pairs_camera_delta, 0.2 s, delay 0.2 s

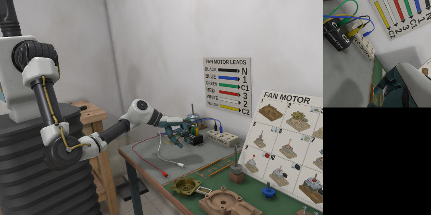R 90 139 973, 47 88 -4, 84 -44 32, 9, tips 15 30 124, 15 64 125, 6 44 74, -10 40 66, -22 39 60. Base. Camera 480, -12 -96 -26

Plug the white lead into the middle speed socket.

position x=-33 y=+27 z=-18 rotation rx=-17.8 ry=-4.7 rz=-2.8 grip=+1 thumb thumb_x=+0 thumb_y=+0 thumb_z=+0 index index_x=+0 index_y=+0 index_z=+0 middle middle_x=+0 middle_y=+0 middle_z=+0 ring ring_x=+0 ring_y=+0 ring_z=+0 little little_x=+0 little_y=+0 little_z=+0 | base forward=+0 left=+0 turn_left=+0.0
